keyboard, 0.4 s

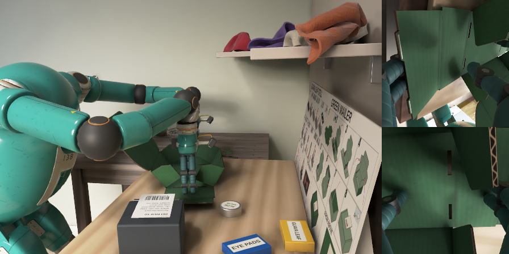R -18 361 933, 1 100 -1, -1 -1 -100, 99, tips 0 -59 145, 12 57 146, -12 58 146. L -6 336 1227, -2 75 -66, -2 -66 -75, 56, tips 0 37 146, 12 -36 147, -12 -36 146. Base. Camera 1192, -1 21 98, 100 4 0

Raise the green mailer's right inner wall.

R> x2 L> r19 s18 k1
